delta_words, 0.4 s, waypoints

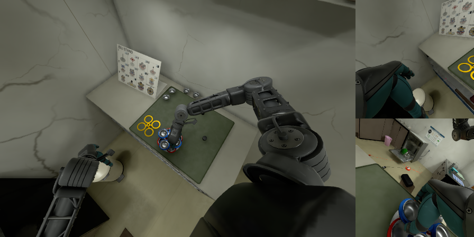R -12 733 207, -1 100 -1, -43 -1 -90, 43, tips 15 7 124, 15 86 125, 6 44 75, -10 40 66. L -346 566 95, 0 100 0, 76 0 -65, 96, tips 15 12 123, 21 -106 124, 4 -106 125, -13 -107 122. Base. Camera 1673, 0 89 45, 100 0 0

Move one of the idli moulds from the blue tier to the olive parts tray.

R up 1 near 1 tipaway 1 tipright 1 close 8t500505500i500494500m500500499r500500500 L up 1 B499500500
